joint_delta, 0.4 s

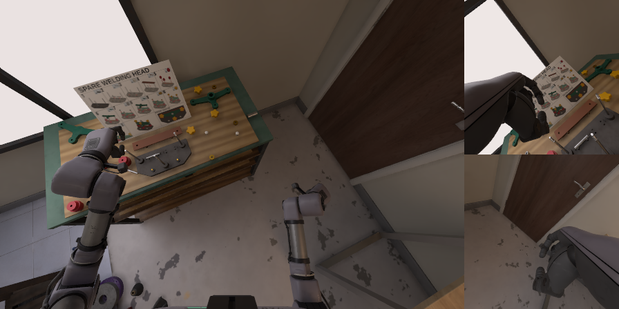R joints -18 -1 106 -34 -71 66, 336 -354 52, 0 0 -100, 51 -86 0, 9, tips 16 29 108, 22 63 109, 5 44 74, -11 40 66, -27 37 60. L joints -7 33 134 6 -72 34, 470 380 311, 33 7 -94, -92 -19 -34, 4, tips 15 -32 108, 22 -60 109, 5 -44 74, -11 -40 66, -27 -38 59. Torso joints 606. Base. Head 0 69. Camera 216 0 854, 36 0 -93, 0 -100 0

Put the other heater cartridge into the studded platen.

R500498500499501500501t500500500i500500500m500501500r500500500l500500500 L499504499501501503499t500500500i500500500m500500500r500500500l500500500 B500528519
